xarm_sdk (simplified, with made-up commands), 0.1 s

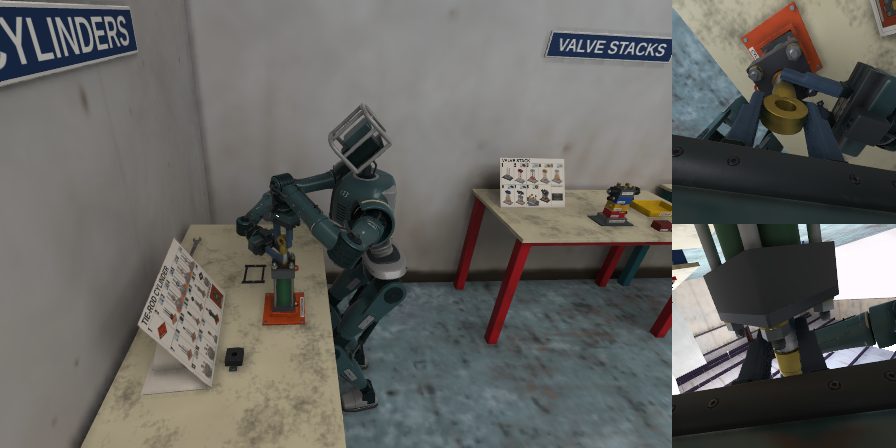R 360 269 236, -66 74 -16, -75 -67 0, 24. L 357 273 296, 1 0 -100, 70 -71 0, 41. Base. Camera 358 1361 967, -14 -86 -48, -99 13 5
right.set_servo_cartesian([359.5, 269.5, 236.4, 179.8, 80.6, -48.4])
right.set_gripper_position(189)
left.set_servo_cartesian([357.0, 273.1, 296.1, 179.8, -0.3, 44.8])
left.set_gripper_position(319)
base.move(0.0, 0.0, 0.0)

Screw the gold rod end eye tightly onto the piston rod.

right.set_servo_cartesian([360.0, 268.9, 236.3, 179.2, 80.6, -49.0])
right.set_gripper_position(123)
left.set_servo_cartesian([356.4, 273.5, 296.0, 179.8, -0.3, 42.8])
left.set_gripper_position(245)
